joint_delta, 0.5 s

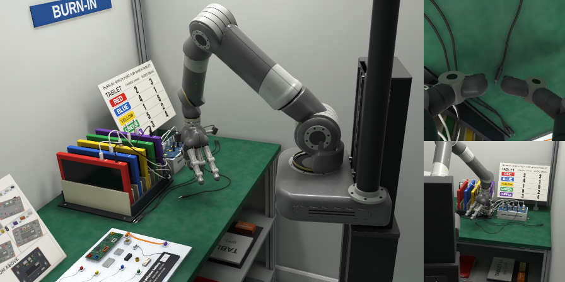R joints 0 41 -41 113 32 54 147, 482 -245 91, 2 10 -99, -63 78 6, 14, tips 0 -20 158, 30 124 158, 0 17 160, -30 123 158. Torso joints 784. Base. Camera 108 1139 854, 19 -89 -41, -98 -18 -6

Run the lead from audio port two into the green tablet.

R393563462490560487628499t500500500i500501499m500500501r500501499 B500500500
